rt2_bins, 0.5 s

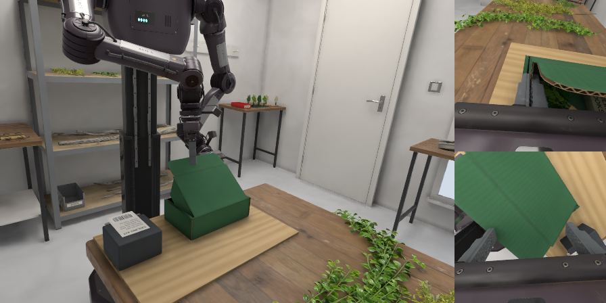R 353 65 222, 13 4 -99, 92 -38 11, 109. L 327 209 128, 89 22 -39, 26 -97 4, 2. Base. Camera 1177 -292 517, -82 49 -29, 49 87 7

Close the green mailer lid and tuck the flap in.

0 127 127 127 128 128 129 0 128 128 128 128 128 128 191 128 128 128
